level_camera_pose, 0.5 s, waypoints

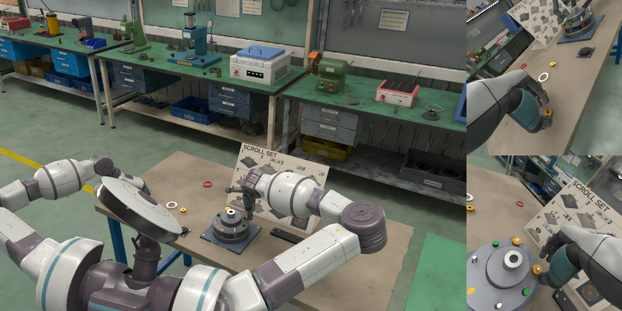R 67 1010 1294, 0 100 0, 9 0 100, 34, tips 17 31 153, 34 85 154, 9 85 154. L -437 1060 1414, 0 100 0, -91 0 -41, 31, tips 22 -32 153, 34 -83 154, 9 -83 154. Base. Camera 1104, 0 50 87, 100 0 0
R517753573500600500509500600034t500500500i500500500m500500500 L391765604500600500409500459031t500500500i500500500m500500500 B500500500

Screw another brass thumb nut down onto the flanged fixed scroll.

R513753570500600500493500600034t505500500i500501500 Lt501500500i500499500
